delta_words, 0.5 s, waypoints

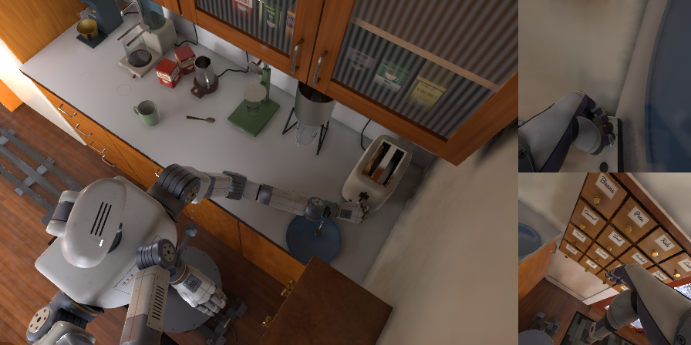R -129 1031 121, 0 100 0, 83 0 -56, 96, tips 15 -12 123, 21 106 124, 4 106 125, -13 107 122, -28 104 102. L 433 1333 453, 65 60 47, -75 41 52, 11, tips 15 -28 124, 15 -64 126, 6 -44 74, -10 -40 66, -21 -39 60. Base. Camera 1376, 2 91 42, 100 -2 0

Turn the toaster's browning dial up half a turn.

R right 0t500500500 L down 1 close 11t501484496i502516494m500500495r500500495l501498495 B500500500
